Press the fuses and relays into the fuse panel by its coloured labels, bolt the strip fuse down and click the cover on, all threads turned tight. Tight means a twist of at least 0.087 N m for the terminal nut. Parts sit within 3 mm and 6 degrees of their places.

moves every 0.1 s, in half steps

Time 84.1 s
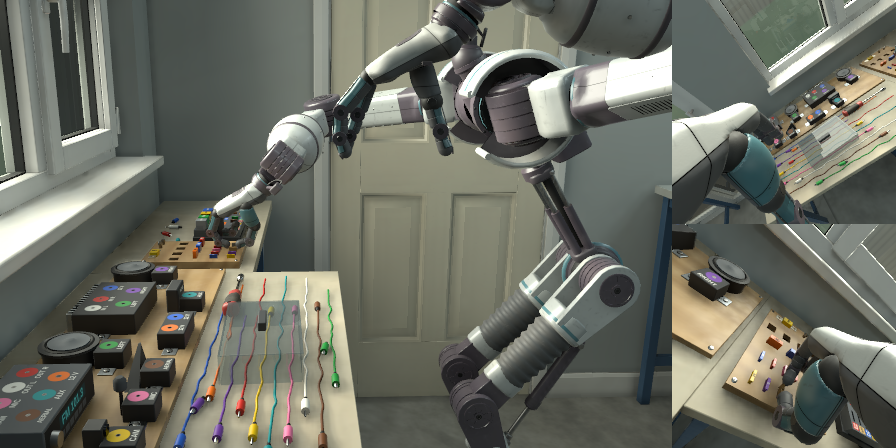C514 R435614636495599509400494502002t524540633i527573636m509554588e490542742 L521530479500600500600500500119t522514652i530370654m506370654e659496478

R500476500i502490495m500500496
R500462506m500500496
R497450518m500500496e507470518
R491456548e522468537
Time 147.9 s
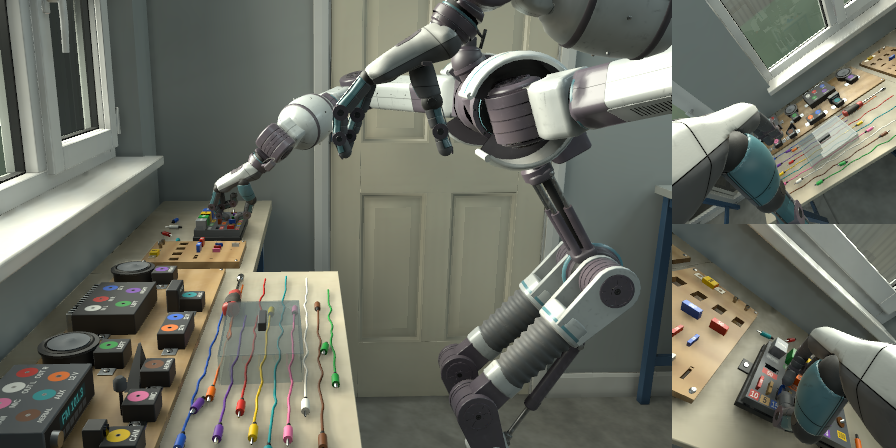C514 R426609685495599509400495503003t524540634i527572636m509556579e517525774 L521530479500600500600500500119t522514652i530370654m506370654e659496478

hold
R500504500
hold
hold
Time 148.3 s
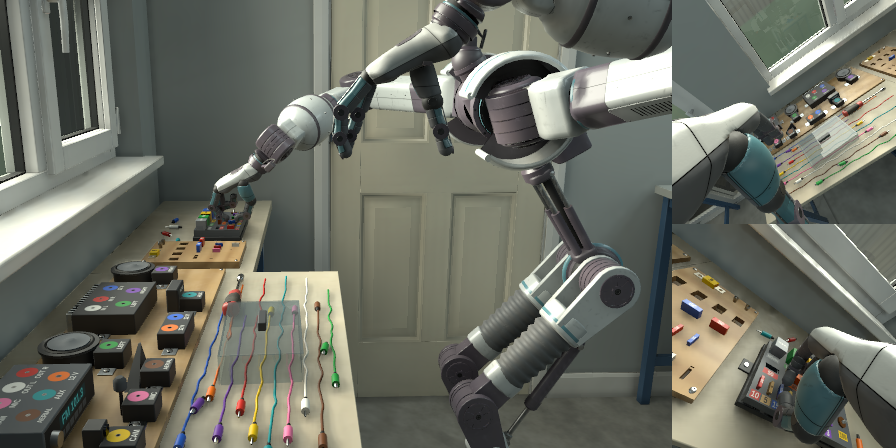C514 R426609685495599509400494503003t524541634i527572636m509556579e517525774 L521530479500600500600500500119t522514652i530370654m506370654e659496478

R500506502t503513494i503488493
R500512502t503515493i503486492
R500514504
R500518504
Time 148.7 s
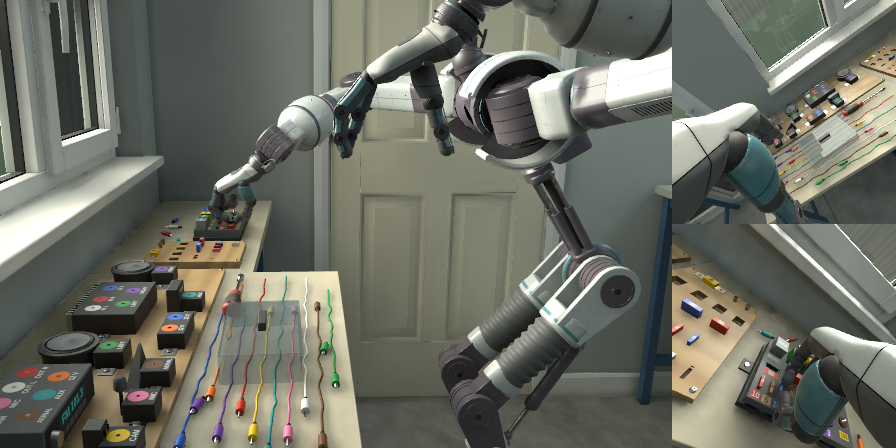C514 R426610685494599509400494502003t524541634i528572636m509556579e517526774 L521530479500600500600500500119t522514652i530370654m506370654e659496478

R500522504
R500524504
R500526506
R500524504
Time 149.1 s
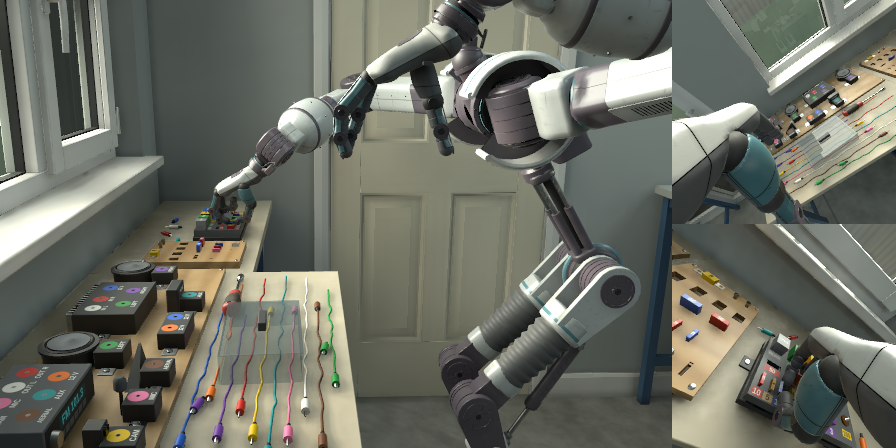C514 R426612686494599509400494503003t524540634i528572635m509556579e517527774 L521530480500600500600500500119t522514652i530370654m506370654e659496478

hold
hold
R500504498e496490498
R500494498
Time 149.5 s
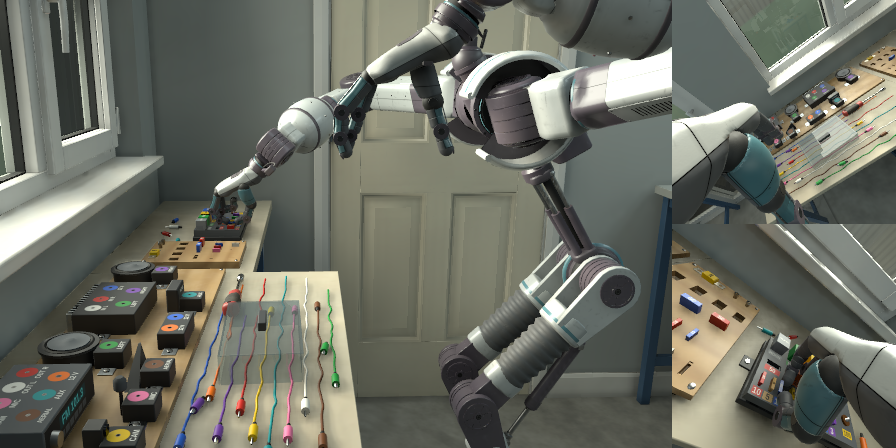C514 R426612686495599509400494503003t524541634i527572636m509556579e517526774 L521530480500600500600500500119t522514652i530370654m506370654e659496478

R500492496
hold
hold
Rt500509496i501493497
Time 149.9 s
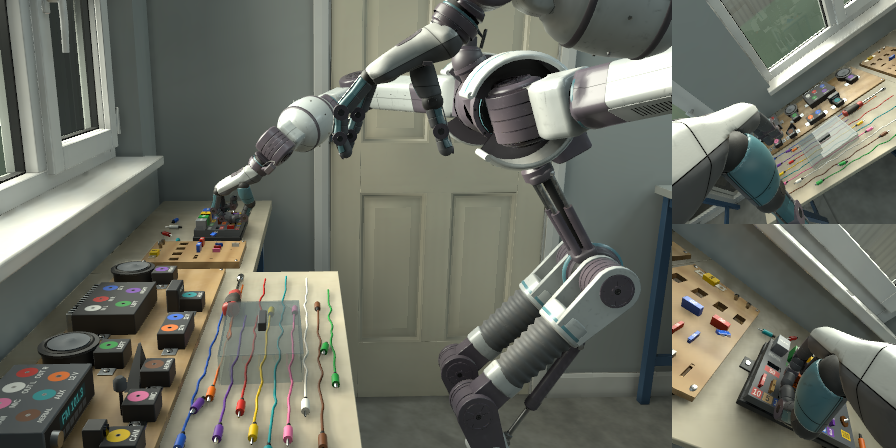C514 R426611685495599509400495502000t526548630i529564632m509556579e517525773 L521530479500600500600500500119t522514652i530370654m506370654e659496478

R500500502t499497503i499503504m500498514
R500494502t499494503i498510504m500499510
R500480500t499490502i498513503
R500468500t500489501i498514501m500501504
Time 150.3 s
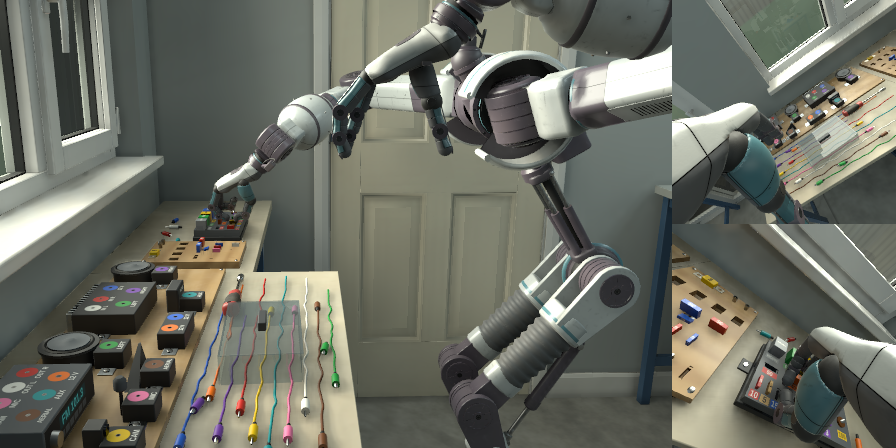C514 R426608686495599509400494503002t524542633i527574635m509555589e517525774 L521530480500600500600500500119t522514652i530370654m506370654e659496478

R500464500t500488502i498512500
R500472500t500492501
Rt500496500
Rt500499499
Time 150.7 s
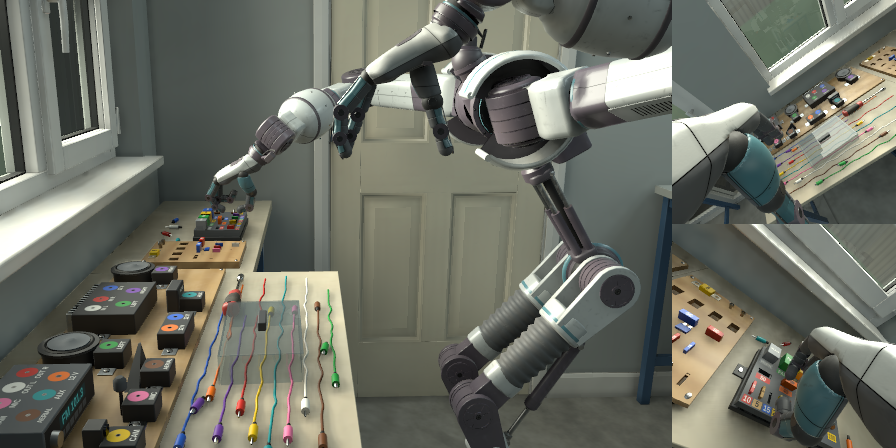C514 R426604686495599509400494503016t524533634i525584635m509555592e518523774 L521530479500600500600500500119t522514652i530370654m506370654e659496478

hold
hold
hold
hold
R497496478494516498500t500502500i500498500
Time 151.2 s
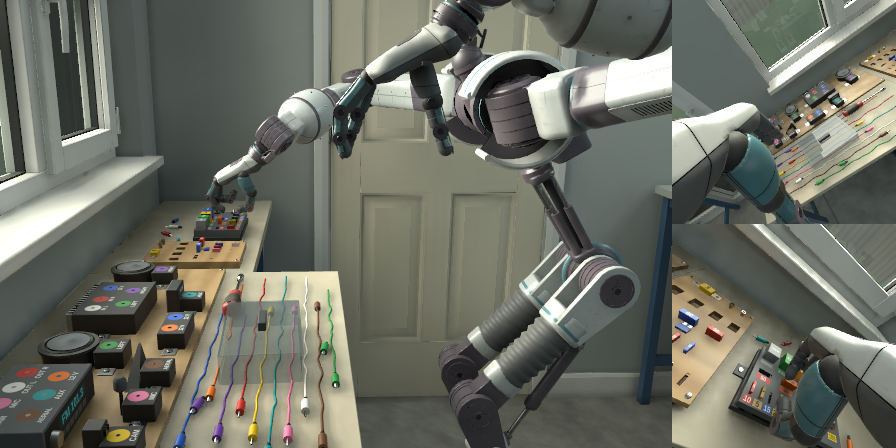C514 R426604686495599509400495503016t524533633i525584635m509555592e518523774 L521530479500600500600500500119t522514652i530370654m506370654e659496478

R495494454488534495500t500501500i500499500e452500461
R488494429486556495500t500504499i501496499m500500499e422498433
R485498415488572497500t500501500i500498500m500500501e400506404
R486502407494582498500t500500499e389514381
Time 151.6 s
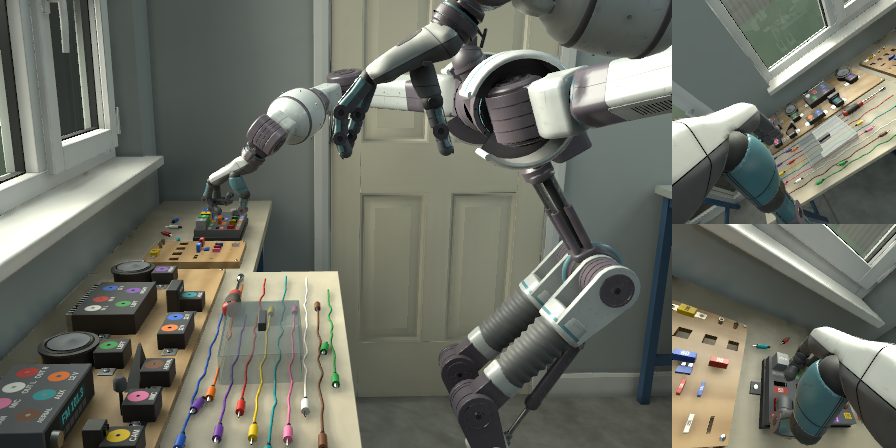C514 R424603672500600500408500540012t524535633i526581635m509555592e503524761 L521530480501600500600499500119t522514652i530370654m506370654e659496478

R484502405500588500500t501504498i501495498m500499499e387520357
R486506405502590500500t500499500i500499500m499500500e397530347
R486508403502590500500t500501500i500498499e410516340
R484510403502590498500t500505499i501495499m500500498e420480331
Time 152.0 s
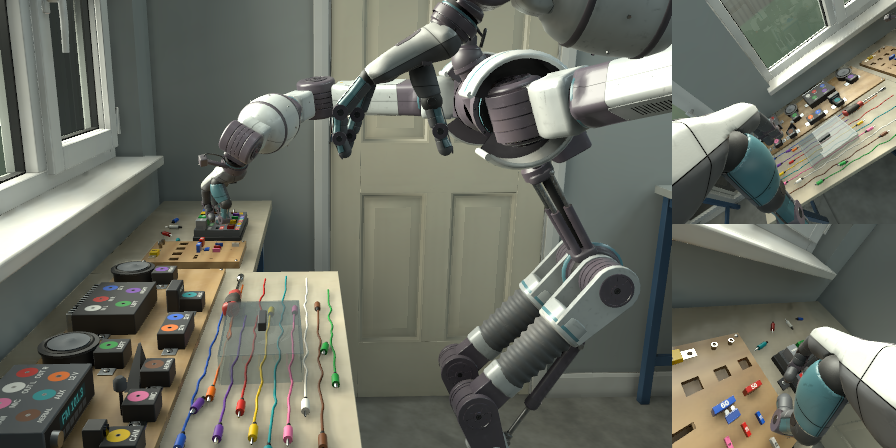C514 R421604652499600498452501588010t524536632i526579635m508554592e482528731 L521530480501600500600499500119t522514652i530370654m506370654e659496478

R484510409502584498500t500501501i500501501m500500501e436456334
R488516437502556500500e463460383
R496526472502528500500e484476437
R500522496e494490474
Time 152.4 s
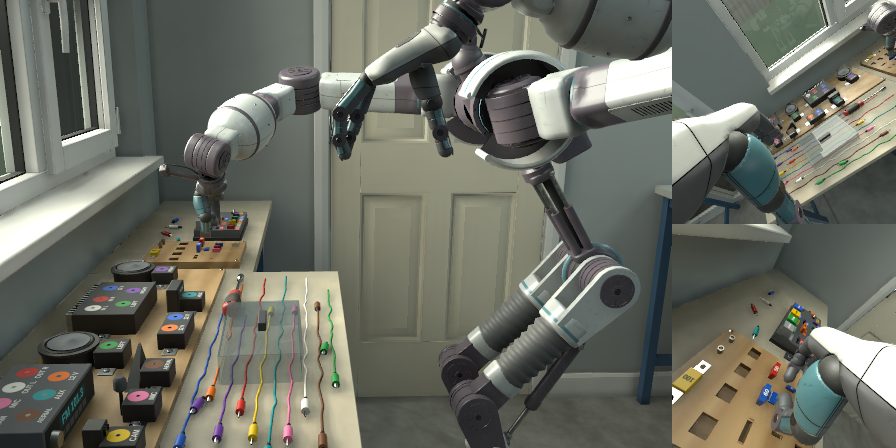C514 R419608638499600500494500600009t524537633i526579635m508554593e473521706 L521531479501600500600499500119t522514652i530370654m506370654e659496478

hold
hold
hold
hold
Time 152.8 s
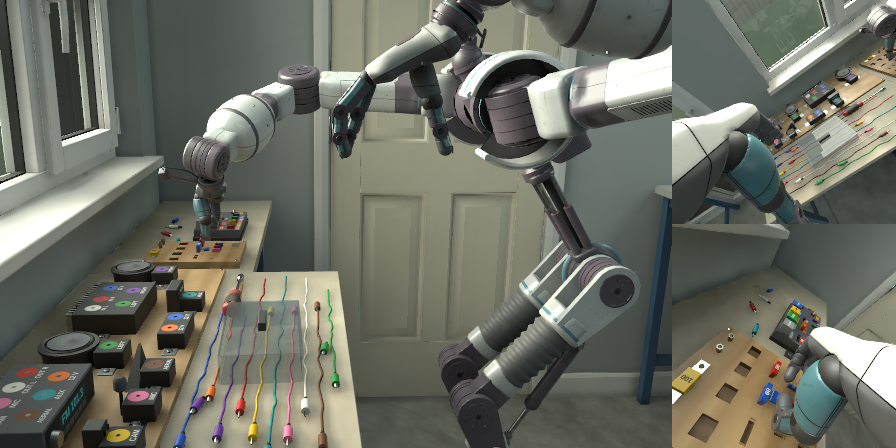C514 R419609639499600500495500600009t524537633i526579636m508554593e473521705 L521530480500600500600500500119t522514652i530370654m506370654e659496478

hold
R500514500
R500526500
R500530500
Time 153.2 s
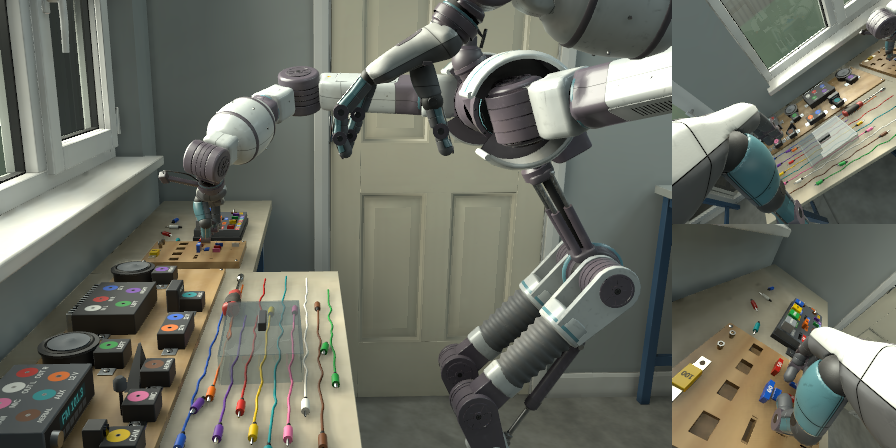C514 R419612639500600500494500600009t524537633i526579636m508554593e473523704 L521530480500600500600500500119t522514652i530370654m506370654e659496478

R498524500500500502500
R500520500
R500514500
R500508500
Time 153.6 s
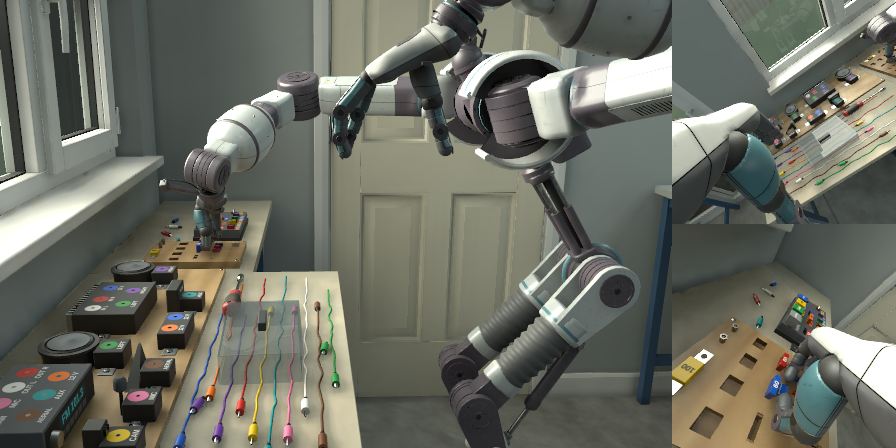C514 R419616639499600500494500600009t524537633i526579636m508554593e473525704 L521530479500600500600500500119t522514652i530370654m506370654e659496478

hold
hold
hold
Rt500503500i500496500
Rt500504500i501495500
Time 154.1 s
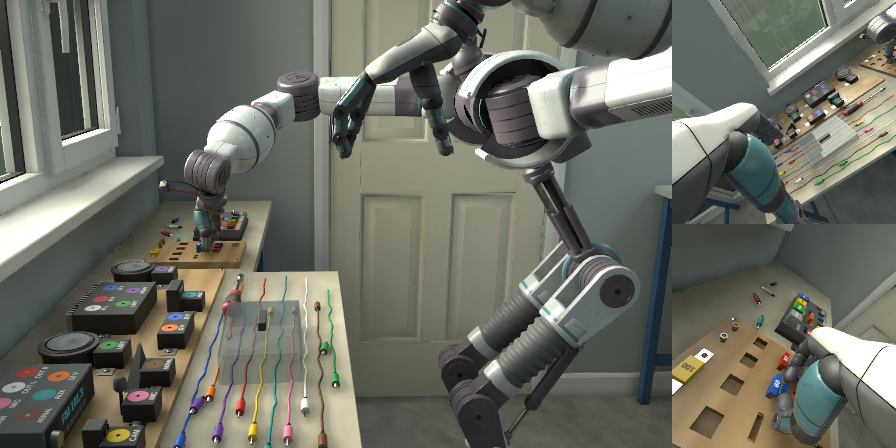C514 R419617639499600500494500600007t525538633i526578636m508554593e473525704 L521530479500600500600500500119t522514652i530370654m506370654e659496478

Ri501495500
Rt500503500i501495500
Rt499503500i500495500
Rt500499499i500499499
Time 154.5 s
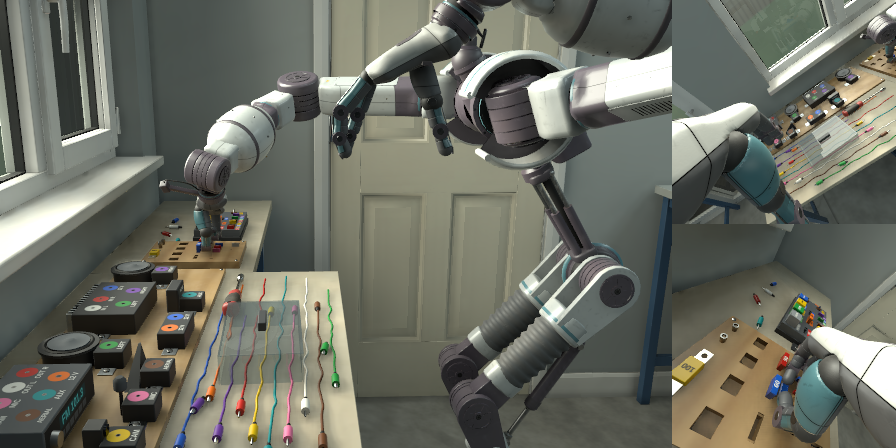C514 R419616639499600500494500600003t524540634i527574636m508554593e473525704 L521530479500600500600500500119t522514652i530370654m506370654e659496478

Rt500501498i500497498m500500497
Rt501503497i501497497m500499496
R500496500
R500490500t501505499i501496499m500500496
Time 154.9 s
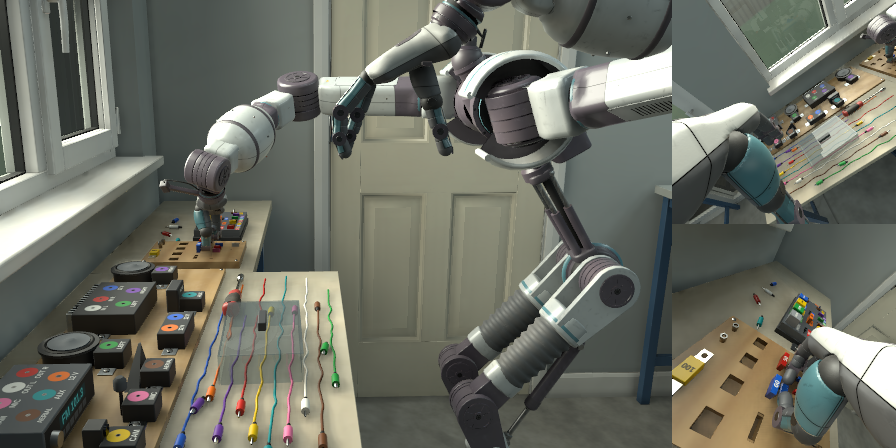C514 R419616639499600500494500600003t524540633i527574635m508554590e473525704 L521530479500600500600500500119t522514652i530370654m506370654e659496478

R502484500m500500496
R502480500m500500496e502484504
R502484500m500500496e502484504
R500492500
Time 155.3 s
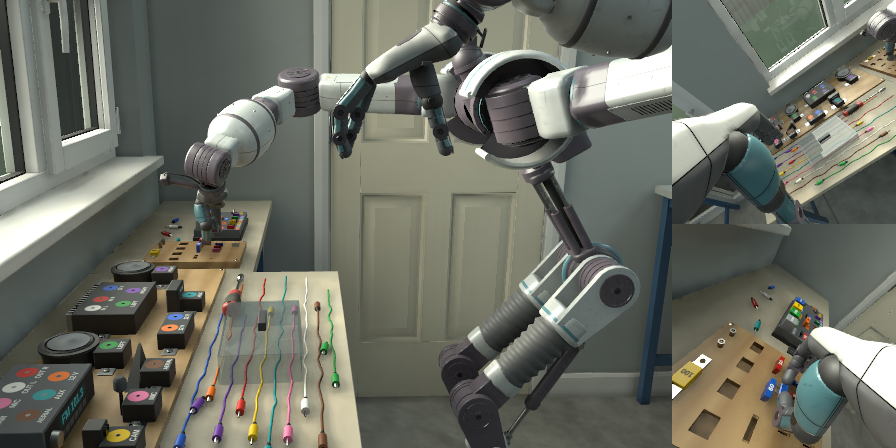C514 R420613639499600499494500600003t524540634i527573636m508554584e473523705 L521530479500600500600500500119t522514652i530370654m506370654e659496478

Rm501500496
hold
Rm500500496
R498490500
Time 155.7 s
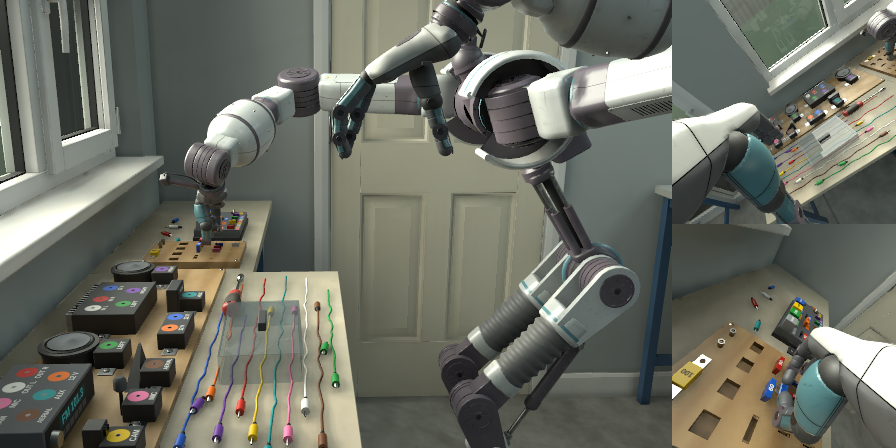C514 R419613639499600500494500600003t524540634i527573636m509554580e473523705 L521530479500600500600500500119t522514652i530370654m506370654e659496478

R496472498500498500500e500476498
R483468489500484500500i500496498m500502499e499452486
R461480476500464500500e498450474
R446494465500450500500e498468474
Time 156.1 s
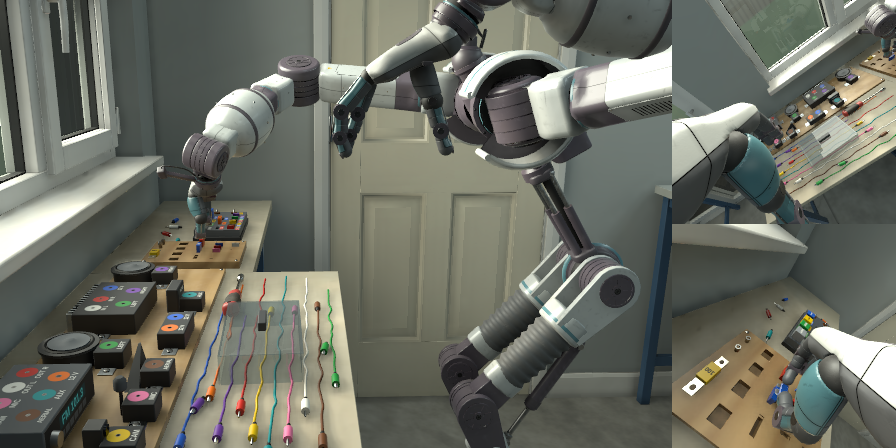C514 R414607635499600499477500597004t524540634i527573636m509556579e473515702 L521530480500600500600500500119t522514652i530370654m506370654e659496478

R438502460500444500500e497490480
R438510462500444500500e497514490
R444516464500448502500
R459524475498462502500
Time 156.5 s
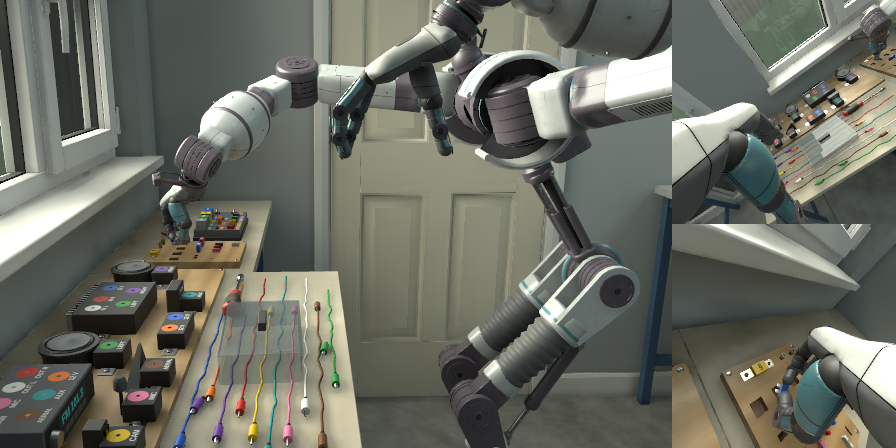C514 R401610627500600500442500581004t524540634i527573636m509556579e472516698 L521530480501600500600499500119t522514652i530370654m506370654e659496478

R481530489498480504500
R494532498
R500526500
R500516500
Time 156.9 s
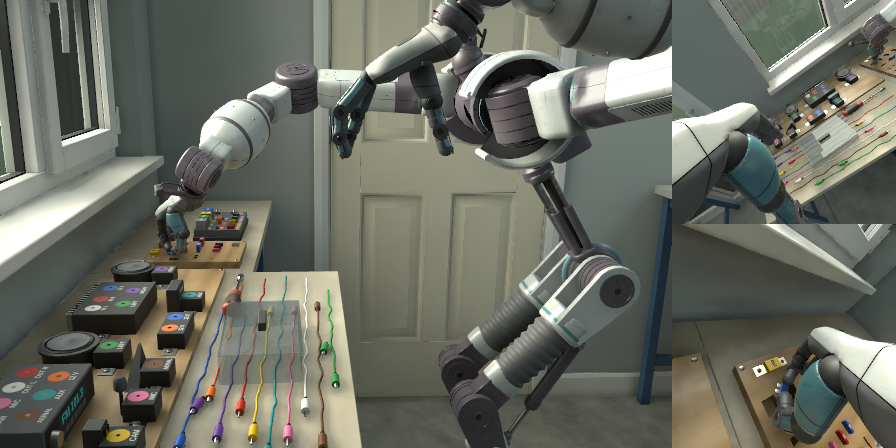C514 R400616626499600499437500578004t524540634i527573636m509556579e472519698 L521530479500600500600500500119t522514652i530370654m506370654e659496478

hold
R500502500500500500500
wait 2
Rt500502499i500498499
Rt500501500i500499500
Rt500499500i500501500
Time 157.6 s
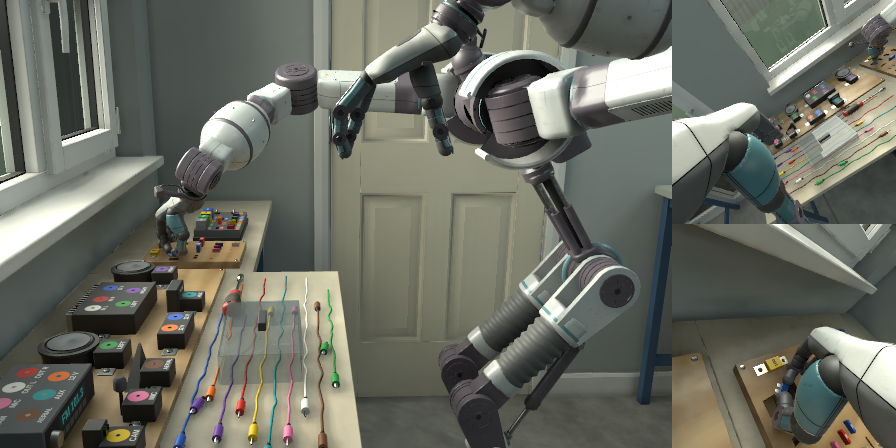C514 R400616626499600499437500578004t524540634i527573636m509556579e472520698 L521530479500600500600500500119t522514652i530370654m506370654e659496478

hold
Rt500498500i500502500
Rt500496500i499505500m500499505
Ri499506500m500500507
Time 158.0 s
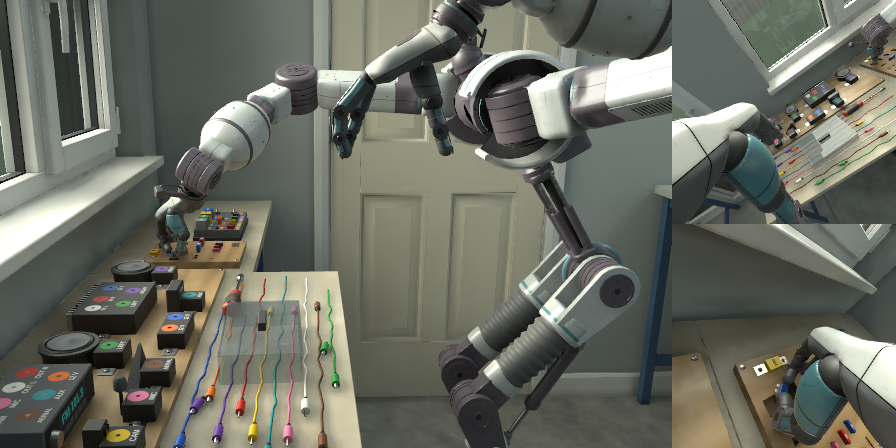C514 R400616626499600499437500578007t524538634i526576636m509556580e472520698 L521530479500600500600500500119t522514652i530370654m506370654e659496478

Rm500500507
Ri500502499m500500507
Rt500500499m500499506
R500490500m500499506
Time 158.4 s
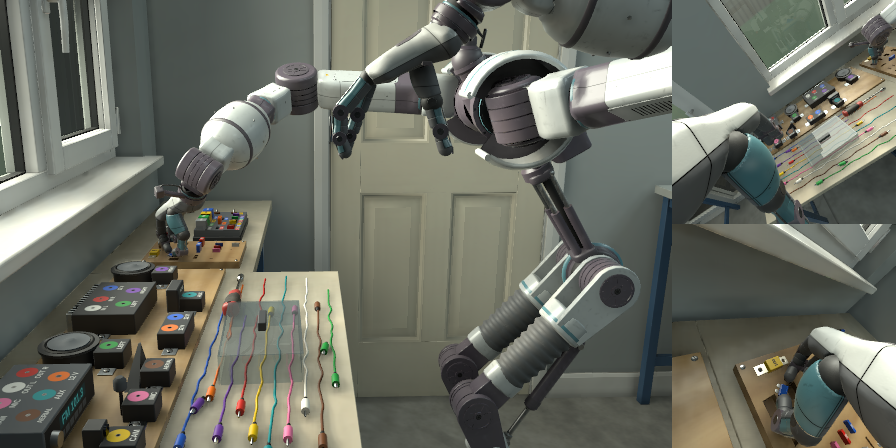C514 R400616626499600499437500578011t524536634i526580635m509555589e472520698 L521530479500600500600500500119t522514652i530370654m506370654e659496478

R500476500e502478502
R504470504491500509500
R511478511478500525500
R519490517470500534500
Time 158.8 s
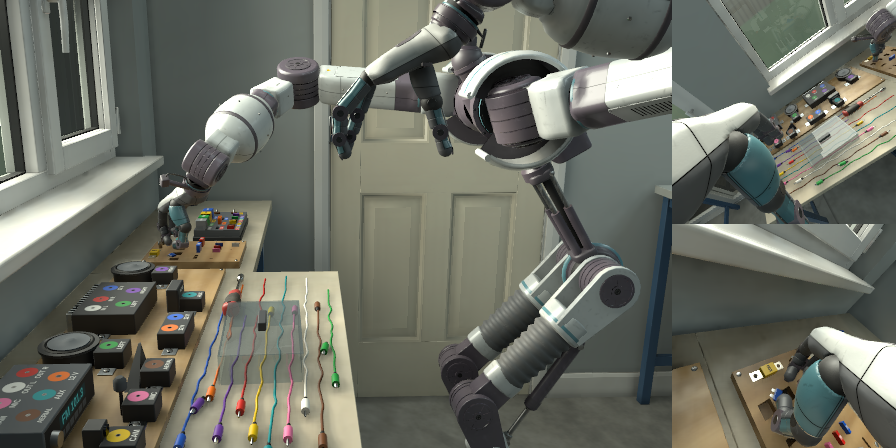C514 R400611627490599492437500578011t524536633i526580635m509554593e473516704 L521531479500600500600500500119t522514652i530370654m506370654e659496478

R521498519465502540500
R521504517463502542500
R523508515461500542500e534556594
R519506511463500540500e538584591
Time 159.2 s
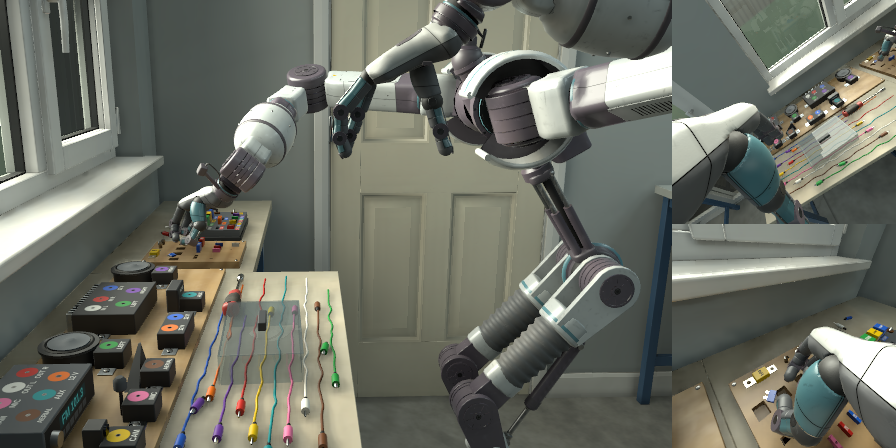C514 R404611629462587468438502578011t524536633i526580635m509554593e479523724 L521530479500600500600500500119t522514652i530370654m506370654e659496478

R515506513470500534500e539596575
R509506511481500523500e531574550
R504502504489500511500
hold
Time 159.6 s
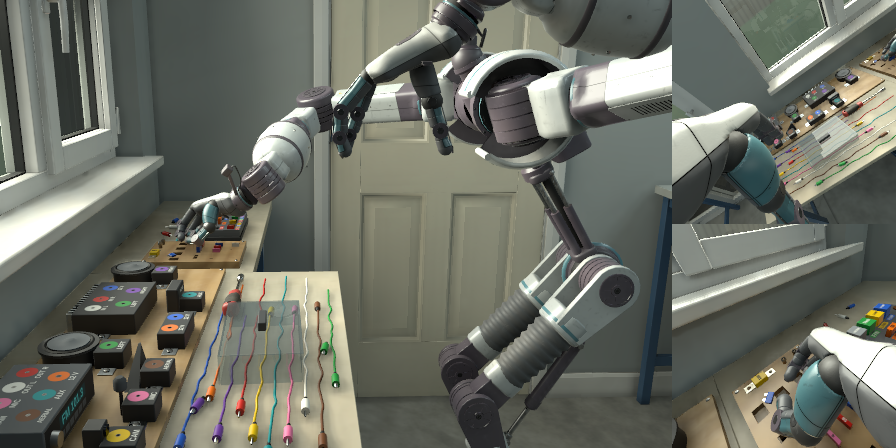C514 R405610631448573455437504578011t524536633i526580635m509554593e485537736 L521530480500600500600500500119t522514652i530370654m506370654e659496478

hold
hold
hold
R489508491500504500500e495524486
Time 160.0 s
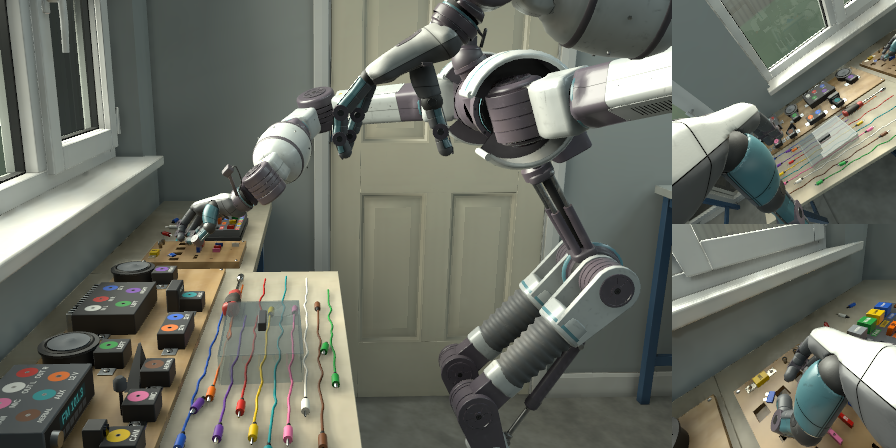C514 R405611631448572455437504578011t524536633i526580635m509554593e486537736 L521530479500600500600500500119t522514652i530370654m506370654e659496478

R475514478500508500500e492548471
R472522474500508500500e494562468
R475522480502506500500e500560474
R487524491e503550484
